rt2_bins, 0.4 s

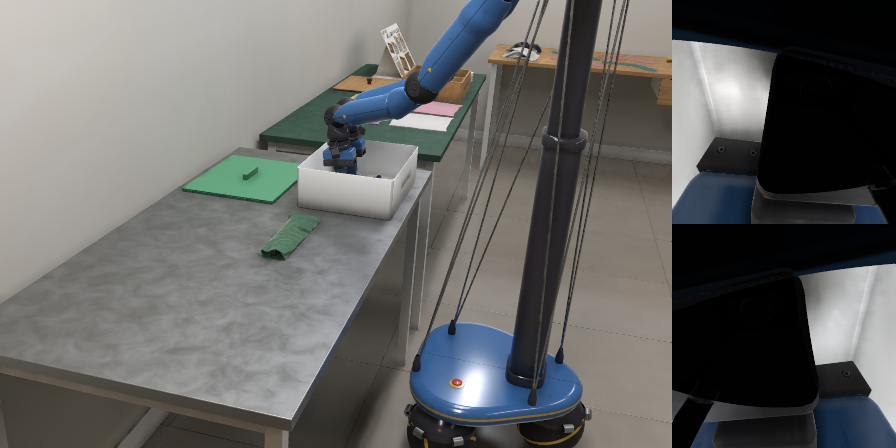R 519 -51 846, -13 0 -99, 99 1 -13, 4. L 519 57 845, -13 0 -99, -99 0 13, 3. Base. Camera -86 2126 1612, 27 -88 -38, -95 -30 4

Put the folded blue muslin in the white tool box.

0 129 128 127 129 127 128 201 129 128 127 128 125 128 203 128 128 128
